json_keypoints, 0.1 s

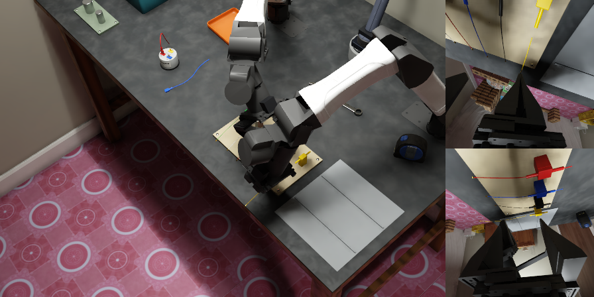R 440 75 893, 0 58 -81, -100 0 0, 75. L 495 148 848, 28 -20 -94, -1 98 -21, 1. Camera 947 675 1933, -32 -50 -81, -77 63 -9
{"right": {"points": [439.6, 4.9, 990.2, 487.1, 74.6, 892.5, 392.1, 74.8, 892.6]}, "left": {"points": [461.1, 171.1, 960.3, 494.8, 157.8, 845.4, 495.1, 137.5, 849.8]}}

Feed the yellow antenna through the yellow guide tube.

{"right": {"points": [439.5, 4.9, 990.2, 487.0, 74.5, 892.4, 392.0, 74.8, 892.6]}, "left": {"points": [461.4, 171.1, 960.1, 495.0, 157.5, 845.3, 495.3, 137.7, 849.5]}}
